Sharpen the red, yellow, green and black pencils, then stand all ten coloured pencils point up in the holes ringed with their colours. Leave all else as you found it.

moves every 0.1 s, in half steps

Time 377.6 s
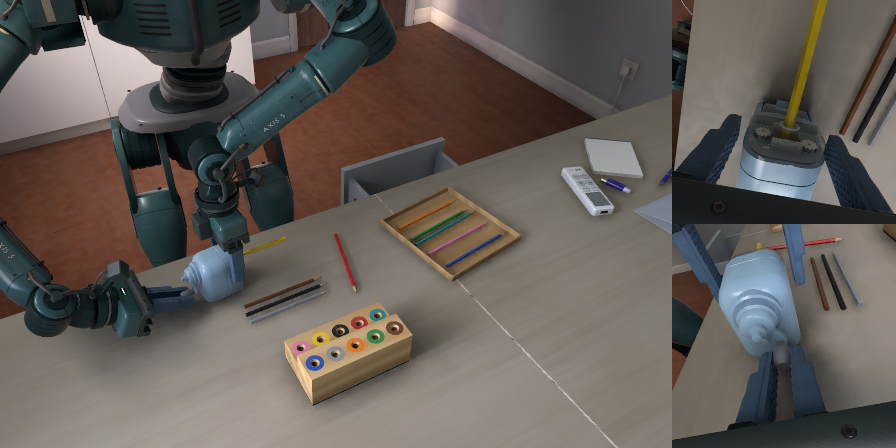C541 R438683417575542551556500417013e347622430 L453677433498600499555500416073e510586463

L545486529e551474521
L536494524499500501500
L518498514
hold
hold
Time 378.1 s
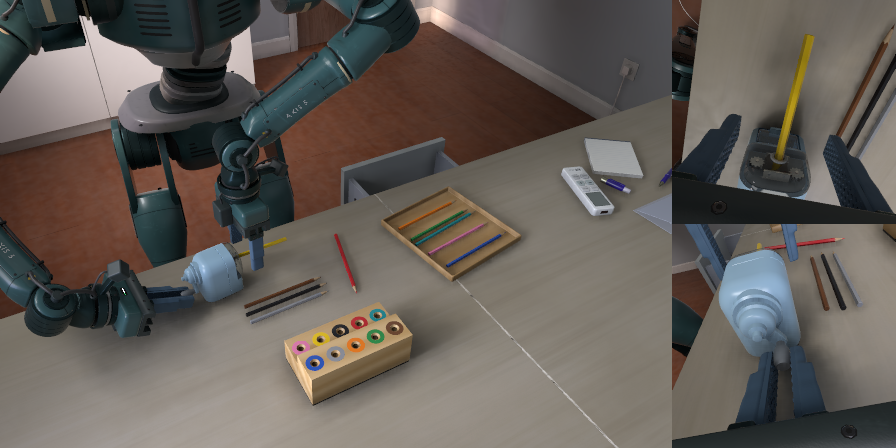C541 R438683417575542550556500417013e347622430 L460676437497600498555500416073e519582467

L500500500500500500460
L500500500500500500460
L500500500500500500460
L500500500500500500460
L500500500500500500460
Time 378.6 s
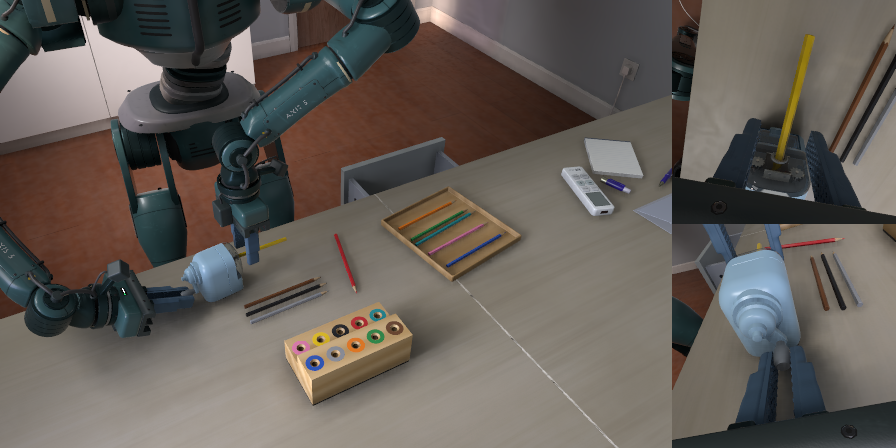C541 R438683417575542550556500417013e347622430 L460675437497600498555500416036e519582467

L500500500500500500460
hold
hold
hold
hold
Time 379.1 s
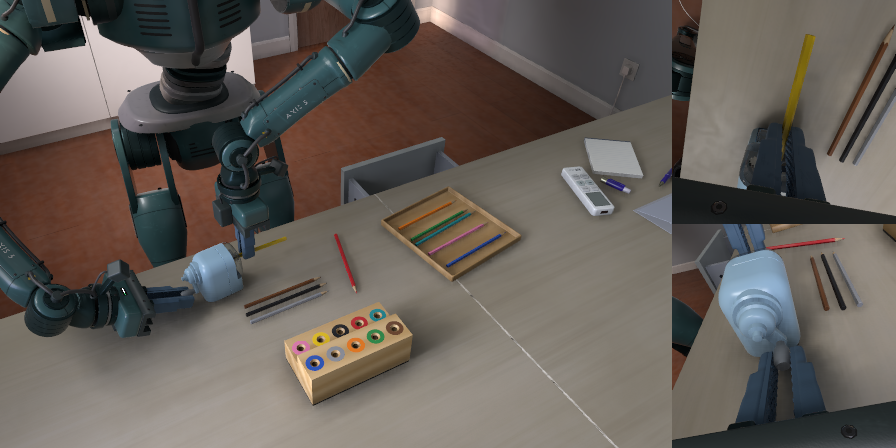C541 R438683417575542550556500417013e347622430 L460675437497600498555500416006e519582467

hold
hold
hold
L517500509503500497500
L532500520506500495500
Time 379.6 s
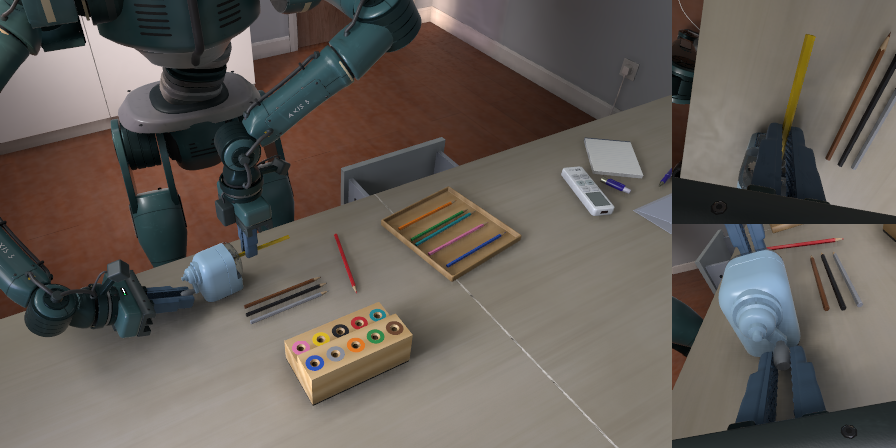C541 R438683417575542550556500417013e347622430 L462675438499600499555500416006e520582467

L544500528
L549500533
L554500535
L551498532501498499500e540486529
L547496525501492499500e536482527
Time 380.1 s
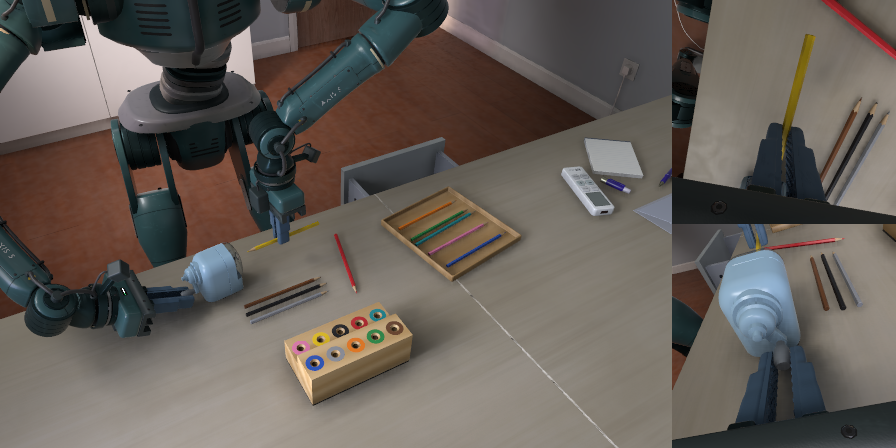C541 R438683417575542550556500417013e347622430 L476675447500600500556500417006e530579474

L542494519500484500500e533484527
L541498509500472500500
L537500502500466500500
L536500497500464500500
L537502496500462500500
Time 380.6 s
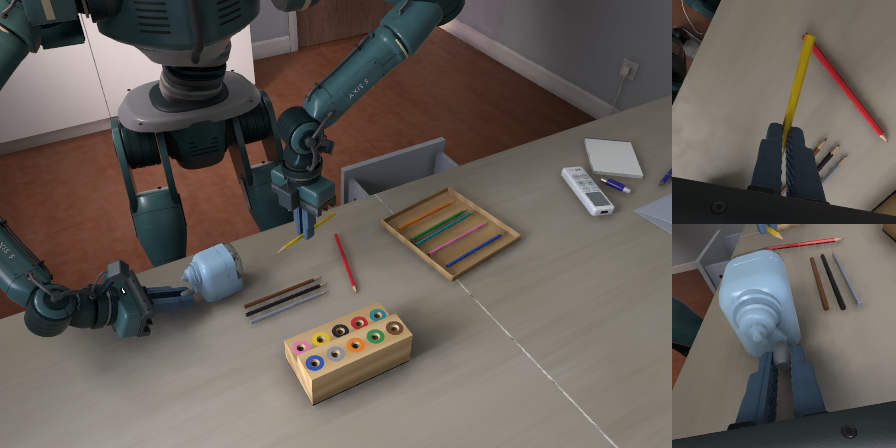C541 R438683417575542550555500417013e347621430 L486674448500600500577500437006e538577481

L536506495500462500500e527520527
L536506495499464499500e523526528
L537508496500464497500
L536508495500462500500
L534510493500462500500
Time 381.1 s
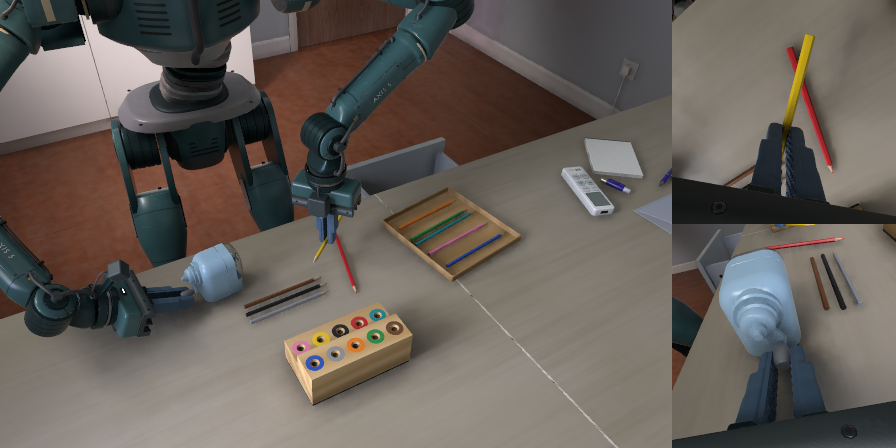C541 R438683417575542550556500417013e347622430 L496676447500600500595500469006e544581488

L534512493500464500500
L534510493500464500500
L533512492500462500500
L533514492499462499500e507508510
L533516492499464499500e505506509
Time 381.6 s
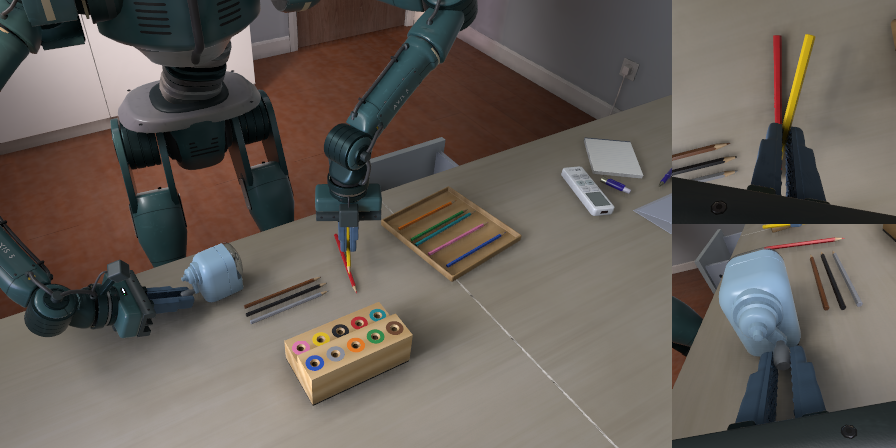C541 R438683417575542550556500417013e347621430 L506680444501600500600499504006e547584492

L529518493499466501500e504510507
L522522494499470501500e501508501
L517524495500482500500e499514499
L512524495500492500500
L506526500
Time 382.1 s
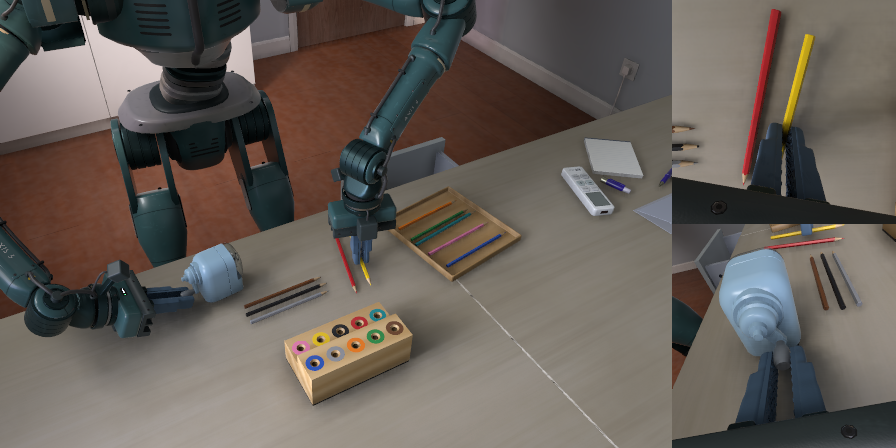C541 R438683417575542550555500417013e347622430 L511686443500600500597500523006e547587492

L501524501499500499510
L500514500
hold
hold
hold
